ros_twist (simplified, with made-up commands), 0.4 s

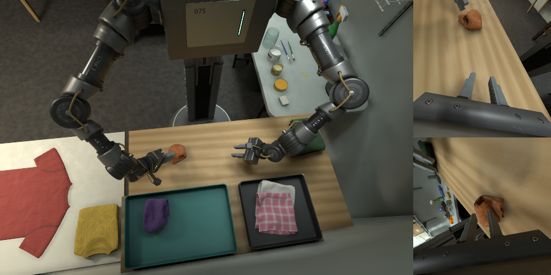R 414 -231 865, -36 69 -63, 33 -53 -78, 24. L 440 67 883, -33 -61 -72, -88 47 0, 30. Base. Camera 734 -165 1831, -37 11 -92, 16 99 5

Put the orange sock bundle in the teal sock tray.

right_twist: {linear: {x: -0.006, y: 0.000, z: 0.020}, angular: {x: -0.16, y: -0.05, z: -0.25}}
right_gripper: {position: 0.027}
left_twist: {linear: {x: 0.000, y: 0.000, z: 0.000}, angular: {x: 0.00, y: 0.00, z: 0.00}}
left_gripper: {position: 0.030}
cmd_vel: {linear: {x: 0.000, y: 0.000}, angular: {z: 0.000}}
